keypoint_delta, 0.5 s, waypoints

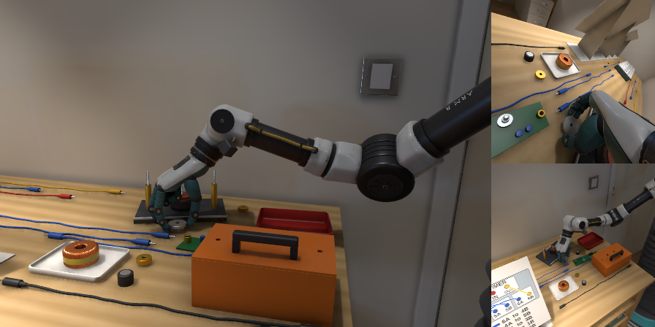R -133 296 705, 0 100 0, -96 0 -27, 37, tips 15 19 125, 24 70 126, 6 72 126, -10 43 57, -22 42 52. Base. Camera 1138, 1 23 97, 100 -3 0

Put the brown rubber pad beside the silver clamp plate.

R500499500506500502493500498t500498500i500506500m500504500r500499505l501497506 B500500500
